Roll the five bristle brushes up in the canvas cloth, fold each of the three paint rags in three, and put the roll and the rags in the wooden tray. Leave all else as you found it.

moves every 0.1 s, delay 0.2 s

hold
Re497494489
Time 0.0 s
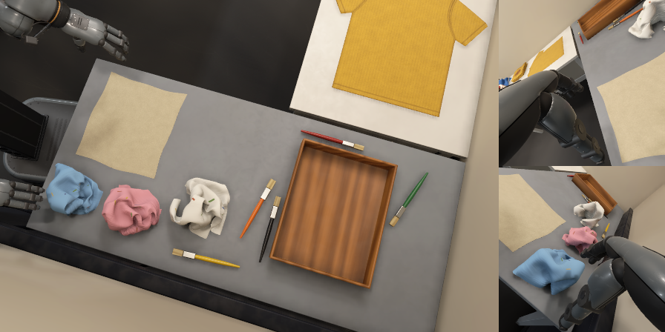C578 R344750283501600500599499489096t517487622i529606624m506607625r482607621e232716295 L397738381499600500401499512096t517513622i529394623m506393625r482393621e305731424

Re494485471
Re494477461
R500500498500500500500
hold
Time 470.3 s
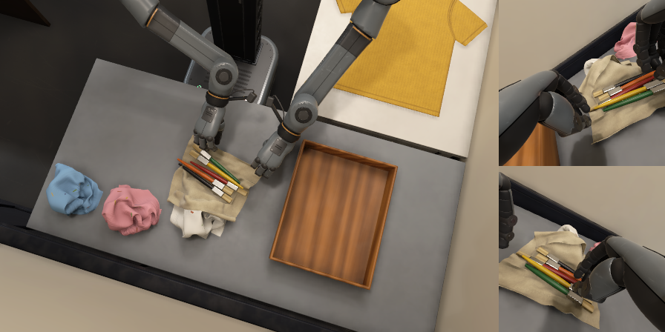C578 R477765322502595470450475417005t517536624i524558625m506557625r486557621e419701410 L508767308474595486546525585004t517463624i524443625m506443625r487443621e578685396

hold
hold
hold
hold
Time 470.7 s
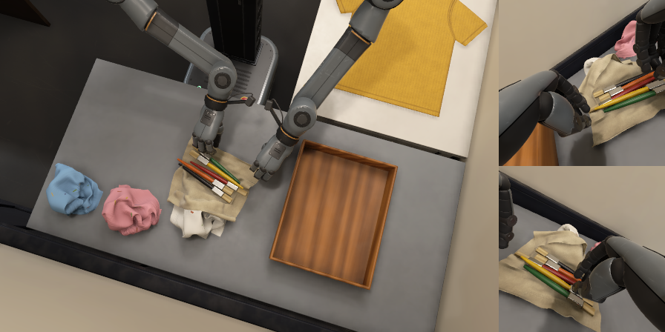C578 R476766320502596471449476417005t517536624i524558625m506557625r486557621e419700409 L508768306474596487546524586004t517463624i524443625m506443625r487443621e578685395

hold
hold
R500502501502500499500 L498502500502500499500
R501505501504500497500e500496496 L497505499504500498500
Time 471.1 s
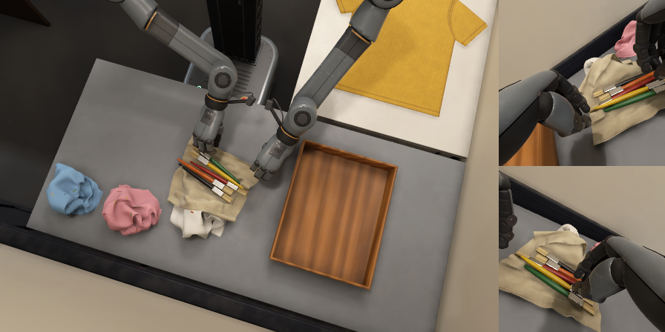C578 R476766321502596470450476417005t517536624i524558625m506557625r486557621e419700409 L508768306474596487546524586004t517463624i524443625m506443625r487443621e578685395

R501510499507500495500e500493493 L496509496507500496500
R500513497509500494500e501492492 L495514494509500495500
R501514497510500494500e502491491 L494515493510500494500
R500514498510500494500e503491491 L494515495511500494500
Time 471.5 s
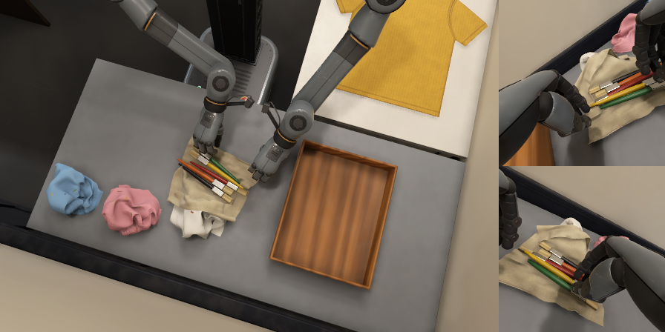C578 R477769321507597478448485416005t517536624i524558625m506557625r486557621e419699408 L506771306477597495547516587004t517463624i524443625m506443625r487443621e576681389

R501514500510500493500e504491492 L495514495511500494500
R501514499510500493500e506491493 L495515495511500494500
R500514499510500494500e509492494 L494515495510500494500
R500513499509500495500e511492495 L495514495509500494500
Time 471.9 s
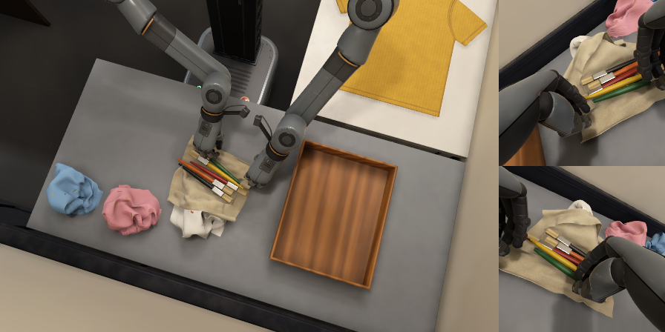C578 R478776321517598493448503415005t517536624i524558625m506557625r486557621e420695404 L504778304485598511548497588004t517463624i524443625m506443625r487443621e566672373

R501511499506500496500e511494497 L497511496507500496500
R500509499503500498500e509497499 L500509498503500497500
R500507500501500499500e508499499 L500508501501500498500
R501506500e507499500 L500507501
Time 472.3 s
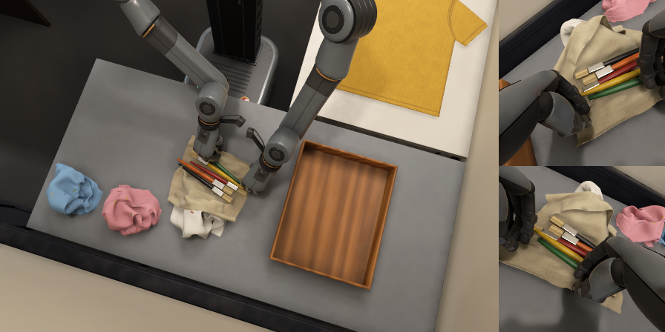C578 R478782321523597505449516416005t517536624i524558625m506557625r486557621e425692402 L502783302492597523547484587004t517463624i524443625m506443625r487443621e551666362

R500505501e505500500 L500505501
R499504500e504499499 L501504501
Re502499499
hold
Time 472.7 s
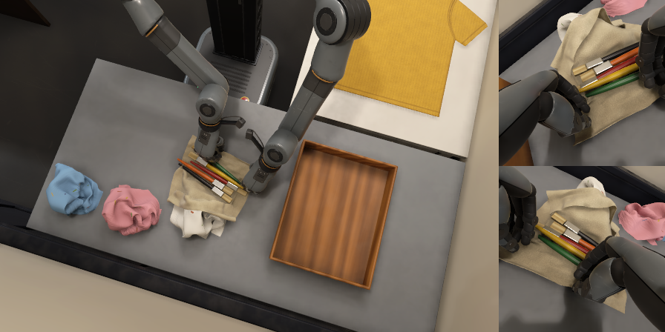C578 R479784321524597505449517416004t517536624i524558625m506556624r487557620e428691402 L502786302493597523547483587004t517463624i524443625m506443625r487443621e548668362

hold
L499500500
Rm500502500
L500500500
